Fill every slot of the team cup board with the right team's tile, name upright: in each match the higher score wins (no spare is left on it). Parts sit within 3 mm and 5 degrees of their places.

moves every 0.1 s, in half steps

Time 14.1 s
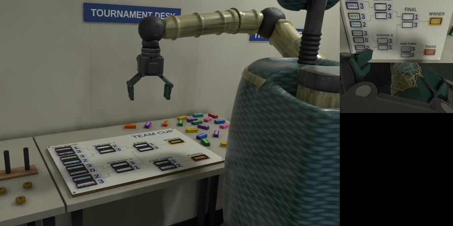C517 R483571527500600500597500523112e593504574

hold
B499500504
B497500516
B493500531
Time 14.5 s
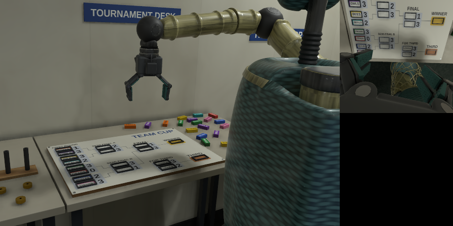C517 R481571523500600500596500526112e590504574

R497500497 B490500545
R497500495 B488499557
B486499566
R499500498 B484499570
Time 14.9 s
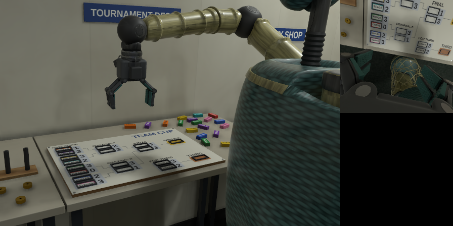C517 R468571498500600500590500543112e569504569

B484499571
B485499569
B486499563
B488499553
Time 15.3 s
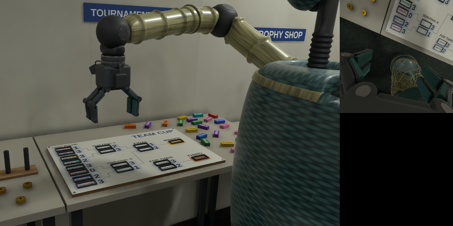C517 R460571468500600500580500560112e544504556

B491500540
R501500502 B494500525
R501500504 B497500511
R501500504
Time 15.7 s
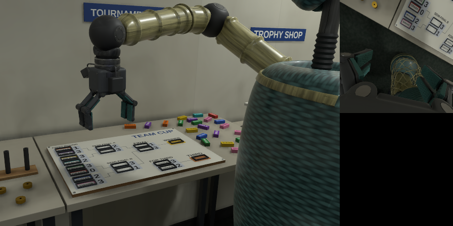C517 R459571458500600500576500565112e535504550

hold
hold
hold
R501500504500500500460
R501500515500502500460
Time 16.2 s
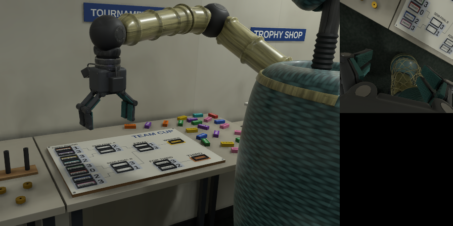C517 R460571459500600500576500565110e536504551

R500500535500504500460
R498500557500504500500
R498500582500506500500
R498500598500508500500
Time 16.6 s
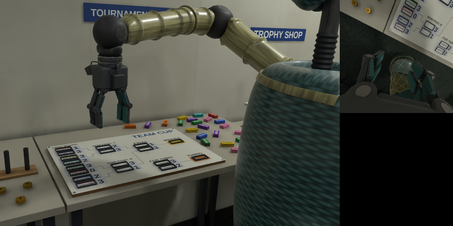C517 R459571468500600500578500563070e541506558

R498500607500510500500
R499498611500510500500
R499498611502510500500
R497500611502510500500
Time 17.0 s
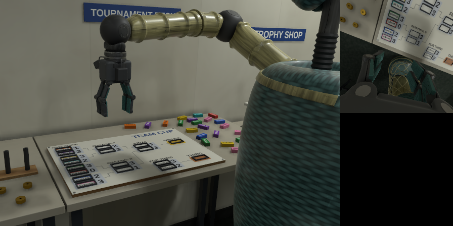C517 R459571495500600500583500556070e553509569

R498500609500510500500
R498500609500510498500
R497500611502510499500
R498500609502508500500
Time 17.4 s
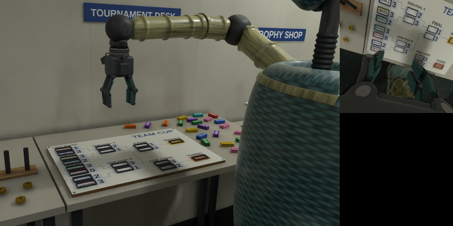C517 R459571519501600500587500550070e563513577

R498500609502508500500
R498502609502510500500
R498510609502510500500
R498520609500510500500
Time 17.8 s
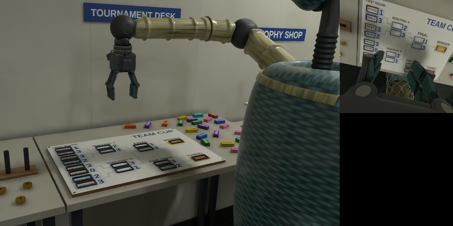C517 R459572543500600500590500544070e571516583

R497530611500510500500
R497538611502510500500
R498544609502510500500
R498552609502510500500
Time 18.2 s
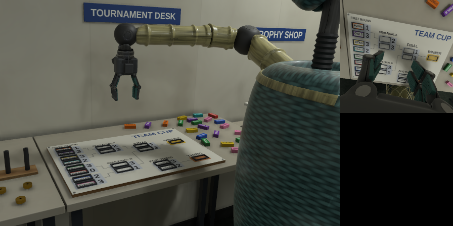C517 R458579564501600499592500538070e576523587

R497558611502510500500
R498562609502508500500
R498564609502508500500
R498566609502510500500
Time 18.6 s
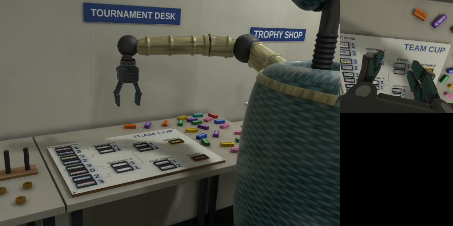C517 R458593591501600499595499531070e577532591

R498568609501510502500
R496568608501510502500
R497566611502510500500
R496564608502510500500
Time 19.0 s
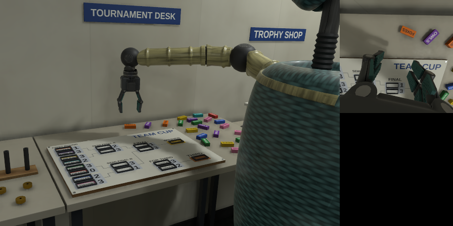C517 R458606612500600499597500524070e575541592

R496560598502508500500
R495554585502508500500
R495548563
R497542538504504501500
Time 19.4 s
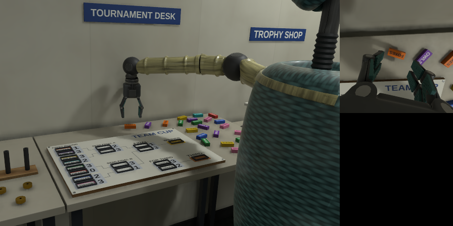C517 R458619633501600499598500518070e568551591

R498530516
R497522503
R498514500
hold
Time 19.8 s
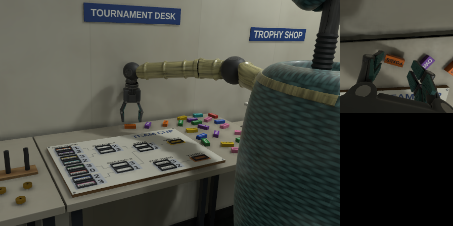C517 R458626637500600500599500517070e567554591

hold
R499498498
hold
hold
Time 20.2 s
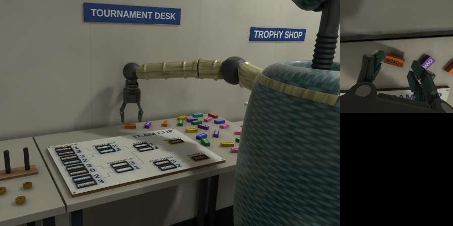C517 R458626637500600500599500517070e567554591

hold
hold
hold
R499498498
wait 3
R498502500
